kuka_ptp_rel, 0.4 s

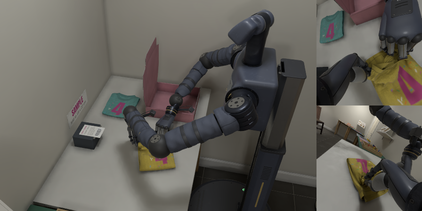R joints 44 41 -87 102 97 -14 -44, 395 21 47, 0 46 -89, 29 85 44, 0, tips 14 37 124, 22 50 126, 9 52 126, -12 47 121, -28 49 109. L joints 63 21 -84 74 78 -71 -16, 509 68 47, -28 35 -89, -28 86 43, 0, tips 11 -52 121, 21 -45 124, 0 -55 127, -13 -47 121, -28 -49 109. Torso joints 728. Base. Camera 150 1199 1264, 18 -75 -63, -97 -23 0

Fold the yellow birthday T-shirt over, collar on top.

R: PTP_REL {A1 -3.13, A2 0.83, A3 3.98, A4 -0.27, A5 5.26, A6 -1.90, A7 -7.13}
L: PTP_REL {A1 0.39, A2 -1.84, A3 -0.11, A4 -1.79, A5 -0.05, A6 -0.66, A7 -0.27}
